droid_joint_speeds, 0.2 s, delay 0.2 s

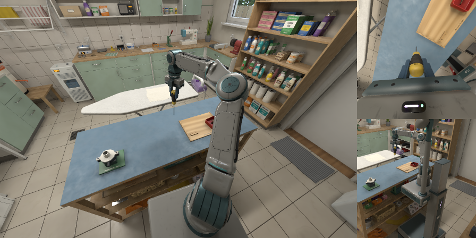R joints 42 48 73 72 -43 89 -104, 630 -45 289, -1 5 -100, -80 -60 -2, 31. Torso joints 554. Base. Head -18 44. Camera 2 125 709, 68 -22 -70, -30 -95 0

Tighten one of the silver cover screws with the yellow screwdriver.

[-0.26, 0.04, 0.25, 0.19, -0.14, 0.03, -0.38, 0.80, -0.002, 0.000, 0.000, 0.00, 0.00, 0.00]
